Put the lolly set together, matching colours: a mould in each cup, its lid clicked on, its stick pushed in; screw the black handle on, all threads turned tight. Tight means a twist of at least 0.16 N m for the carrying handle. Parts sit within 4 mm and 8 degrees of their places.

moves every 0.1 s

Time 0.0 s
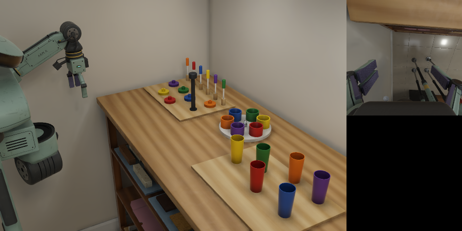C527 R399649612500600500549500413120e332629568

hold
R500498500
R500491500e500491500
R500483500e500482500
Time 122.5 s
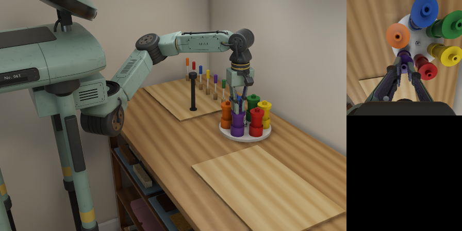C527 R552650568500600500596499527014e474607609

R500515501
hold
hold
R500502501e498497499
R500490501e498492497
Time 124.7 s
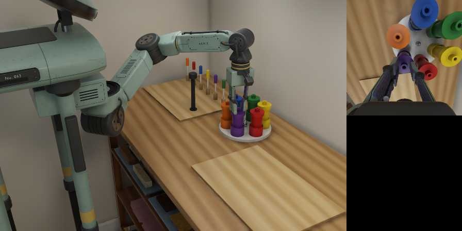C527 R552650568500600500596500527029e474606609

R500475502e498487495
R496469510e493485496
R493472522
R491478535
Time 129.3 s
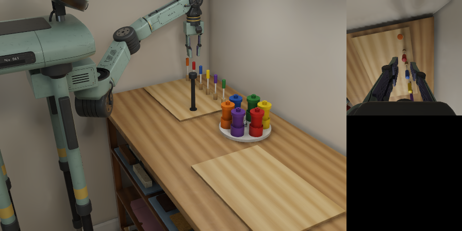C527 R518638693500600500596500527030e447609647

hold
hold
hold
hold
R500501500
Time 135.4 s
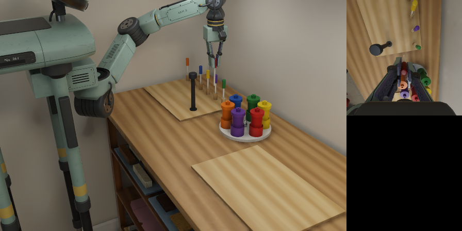C527 R537626620500600500596500527013e454598640

R525494451
R526494453e531492480
R528494452e532491476
R529494453e533493474
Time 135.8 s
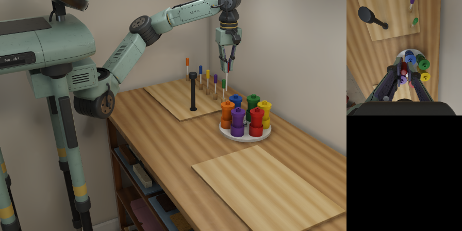C527 R547624600499600500596501527013e467595632

R530494452e535495471
R531494455e534497469
R532494454e536497464
R533494456e534498461
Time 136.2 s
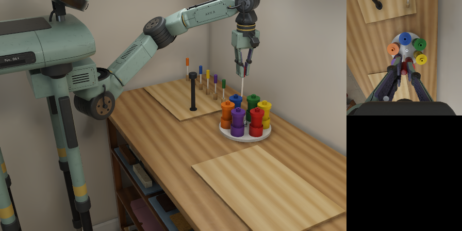C527 R559621581499600500596501527013e482593617

R532496459
R529498465
R520504477
R510508489
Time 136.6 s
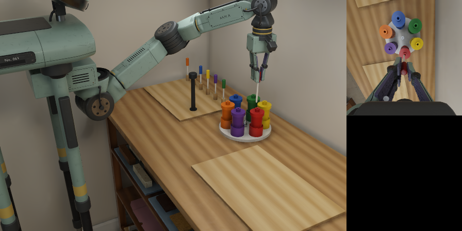C527 R569621568499600500596501527013e493594602

R503509498
R500505500
R500502500
hold
hold
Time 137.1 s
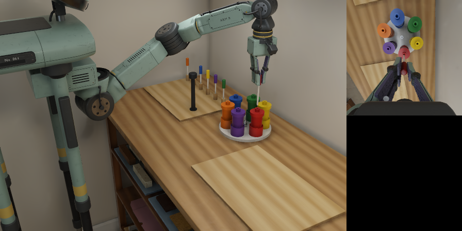C527 R569623567500600500596500527013e493595603

R500506499
R501512498
R501516499
R500518500e498505508
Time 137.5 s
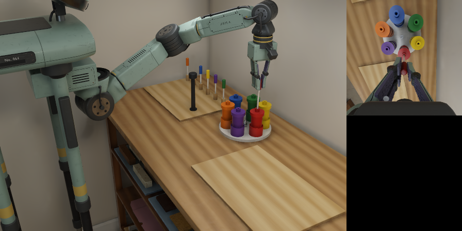C527 R570628567500600500596500527013e494597604

R500525501e497507511
R500532500e498511513
R500535500e499514514
R500532500
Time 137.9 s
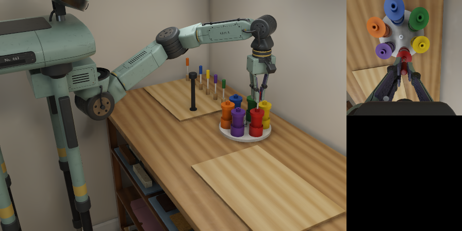C527 R569641567500600500596500527013e493601609

R500524500
R500515500
R500507500
R500503500
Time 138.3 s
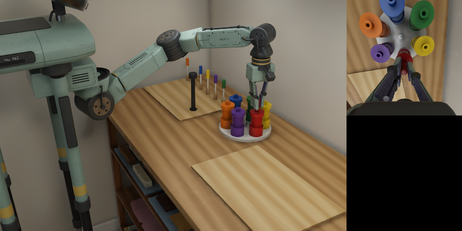C527 R569646567500600500596500527013e493604611

hold
hold
R500502500500500500513
hold
hold
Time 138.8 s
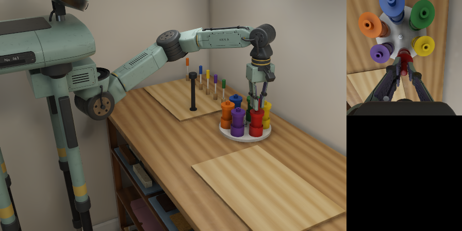C527 R569647567500600500596500527020e493605612

hold
hold
hold
R500492500500500500504
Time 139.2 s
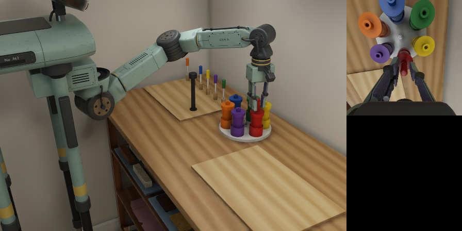C527 R569647567500600500596500527026e493604612

R500478500
R500466501
R498461505e497482489
R494467515e491483498
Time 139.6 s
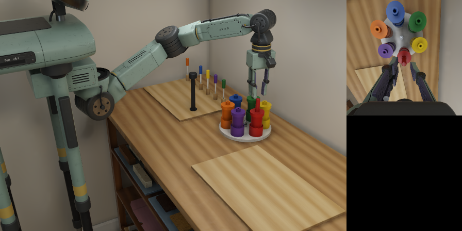C527 R569633568500600500596500527030e493600608

R488476528e485488511
R484487541e479494523
R481495548e475498529
R479500551e473501530
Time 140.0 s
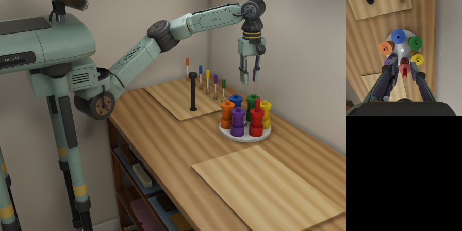C527 R563628586500600500596500527030e485596616

R479502551e472503529
R480503551e472504527
R479503551e473503525
R479504551e474504522
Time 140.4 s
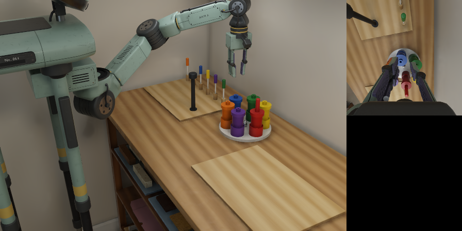C527 R555629607500600500596500527030e474598628

R479503550e475505520
R480503550e476505518
R479503551e476504516
R479505552e477506515
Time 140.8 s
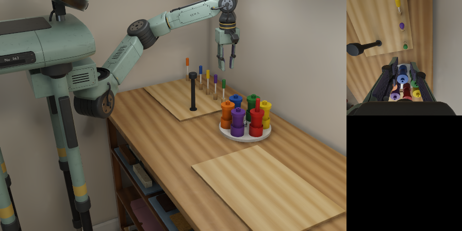C527 R547630628500600500596500527030e464599637

R480507550e479507513
R481511547e481508513
R483518541e482510512
R489521528
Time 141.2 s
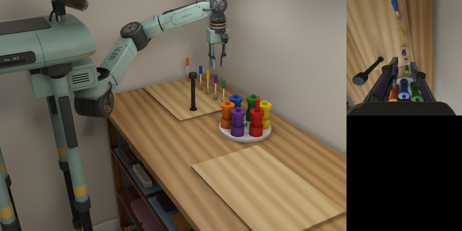C527 R540636647500600500596500527030e456603643

R494521514
R498515505
R500510501
R501504500
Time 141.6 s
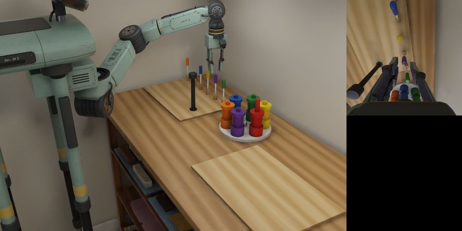C527 R540642649500600500596500527030e453607645

hold
hold
hold
R500514499
R501527498
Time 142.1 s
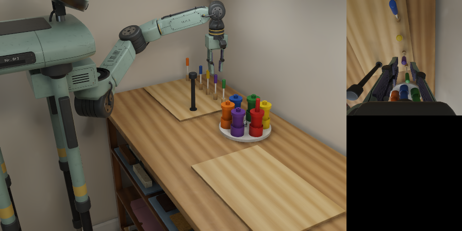C527 R540643649500600500596500527030e453608645

R501532499
R500523500e496508504
R499513500
hold
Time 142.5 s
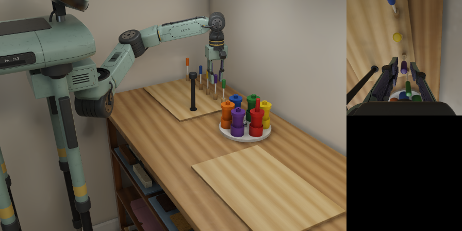C527 R540654649500600500596500527030e452612648

hold
R501500500500500500480
hold
hold
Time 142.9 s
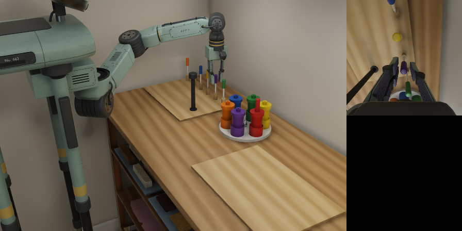C527 R540654649500600500596500527025e452612648

hold
hold
hold
hold
R500500500500500500496
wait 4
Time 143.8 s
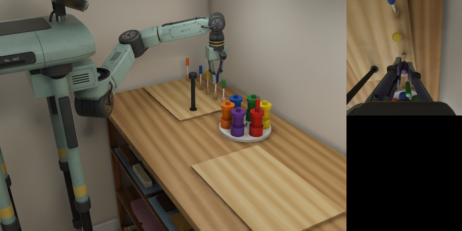C527 R540654649500600500596500527014e452612648

R500484500
R500469499
R501459494
R502461488500501500500e507479489
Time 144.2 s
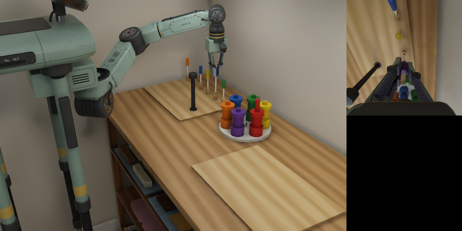C527 R540643648500600500596500527014e453608645

R505467474
R508473460500501500500
R510481450500502500500
R510486447e514488488
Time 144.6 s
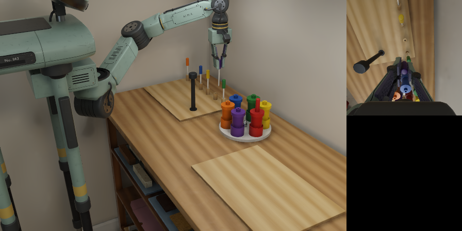C527 R542632633500600500597500525014e458601641

R510489444500502500500e515488487
R511489445e517489486
R511490445499502500500e520490485
R511490445e521490482
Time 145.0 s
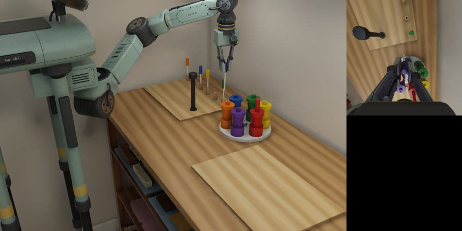C527 R546627610500600501597500523014e464596634

R510490445499502500500e522490480
R510490446500502500500
R511490447500502500500
R511490446
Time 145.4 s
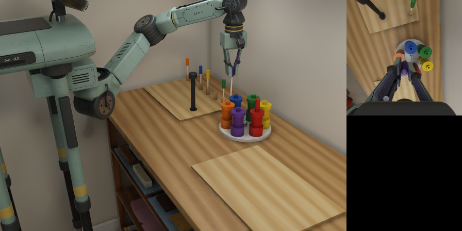C527 R549623588500600501598500520014e473593625

R510491448499501500500e522492474
R509494455499502500500e518493477
R506501470
R503507484
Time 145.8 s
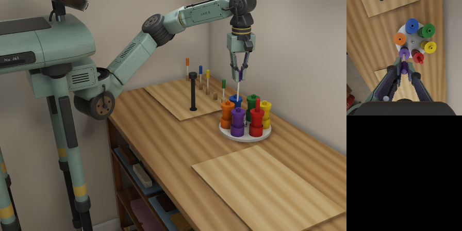C527 R552621569500600500598500518014e481590615

R501509496
R500505499
R500502500
hold
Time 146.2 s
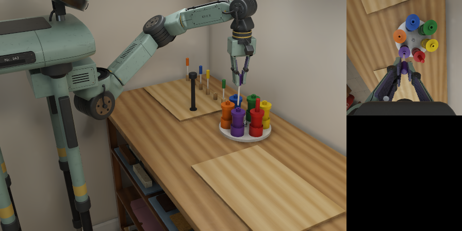C527 R552623568500600500598500518014e482591616

hold
R501506501
R501512501
R501516501
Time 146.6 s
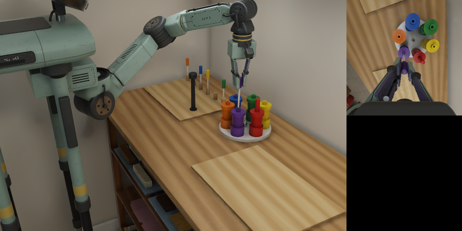C527 R553626568500600500598500518014e482592617

R501518501
R500525500
R500532500e498510509
R500535500
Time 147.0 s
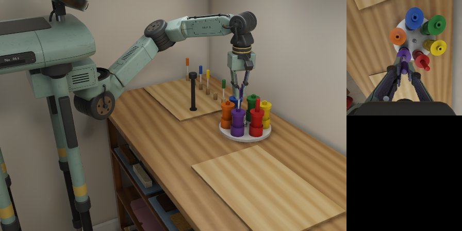C527 R553638568500600500598500518014e482596620

R500531500
R500523500500500499500
R500516500
hold
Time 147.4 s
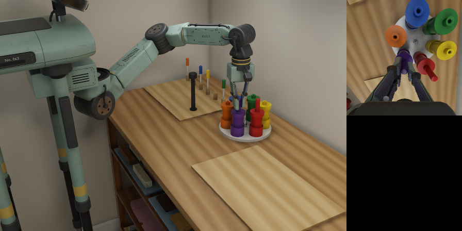C527 R553646568500600500598500518014e482601623

R500503500
hold
hold
R501502500500500501512
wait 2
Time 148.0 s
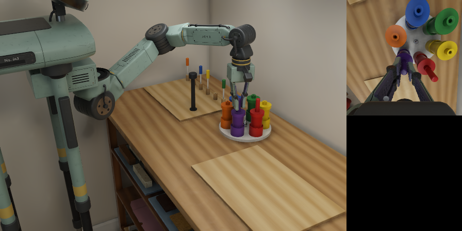C527 R553647568500600500598500518018e483601623

hold
hold
hold
R500492500500500500504
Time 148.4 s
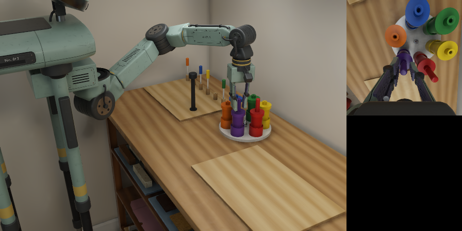C527 R553647568500600500598500518026e483601623

R500478500
R499466502
R498461505e495482492
R496465515
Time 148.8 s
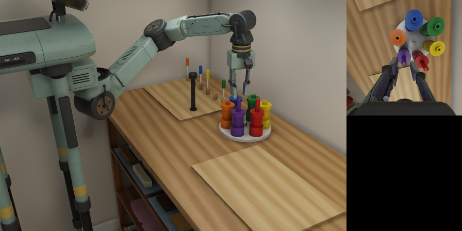C527 R553633569500600500598500518030e482596620

R493475529500499500500
R490487542500498500500
R487495550e474501522
R486499552500499500500e473503522
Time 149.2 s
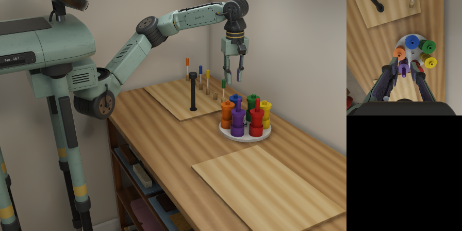C527 R549628587500600500598500520030e474594626

R487502552500499500500e474504521
R487503554501498500500
R487503554
R487503552500499500500
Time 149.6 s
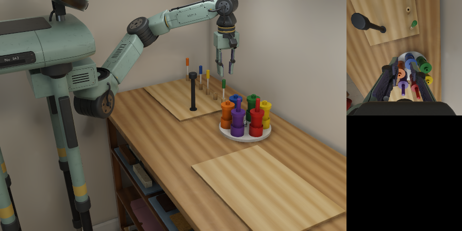C527 R544629609501600500598499522030e464597635

R487503553500498501500e480506513
R486503555e480504511
R486502554501499500500e481504510
R487503553501499500500e483505509
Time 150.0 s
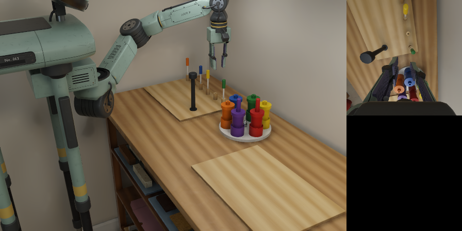C527 R539630631500600500597500524030e456599640

R487503553500498500500
R487504552500498500500
R487506553
R488511548501499500500e492507506
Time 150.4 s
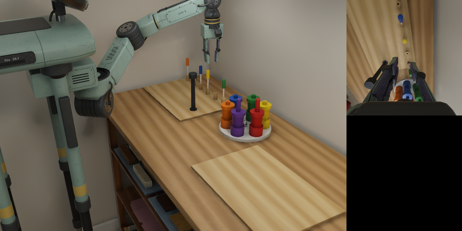C527 R535632653500600499597500526030e451603644

R490518541e492508506
R493521529501499500500
R496521515
R499516505
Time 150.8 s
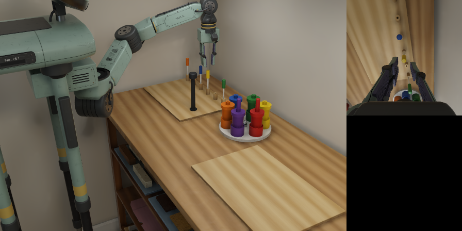C527 R533640664500600500596500527030e449607647

R500509501
R500504500
hold
hold
hold
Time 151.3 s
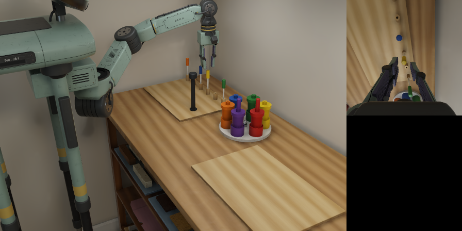C527 R533642664500600500596500527030e448608647

R501514499
R501528499
R500531500e494513506
R499525500e495510505
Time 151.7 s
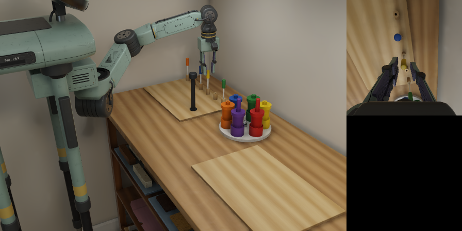C527 R533650664500600500596500527030e447612649

R499513500e496504502
Re499502501
R500500500
R500500500500500500480
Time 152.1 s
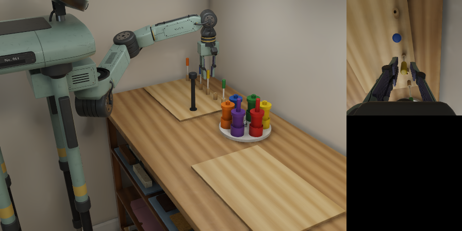C527 R533654664500600500596500527030e446614650

R500500500
hold
hold
hold
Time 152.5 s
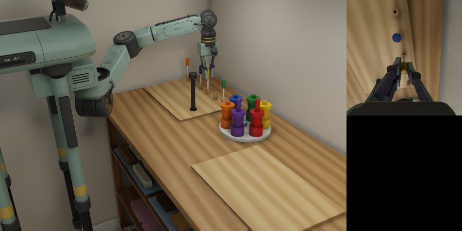C527 R533654664500600500596500527014e446614650

hold
hold
hold
R500484500
